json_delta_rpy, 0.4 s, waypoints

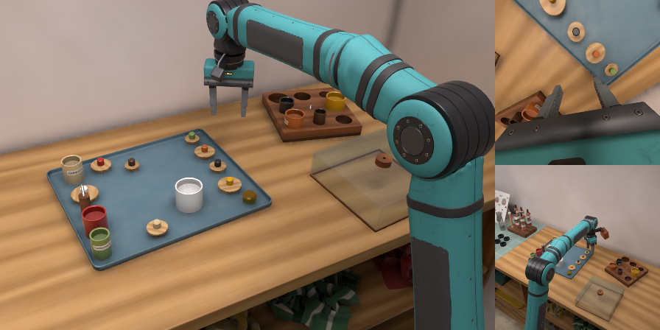R 725 331 116, 0 -1 -100, 17 98 -1, 59. Base. Camera -353 460 748, 80 -13 -59, -13 -99 4

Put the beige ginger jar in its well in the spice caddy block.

{"arm": {"position": {"x": -44.9, "y": 164.2, "z": -0.1}, "rotation": {"roll": 0.4, "pitch": -0.1, "yaw": -7.6}}, "base": {"forward": -0.1, "left": 0.0, "turn_left": 0.0}}
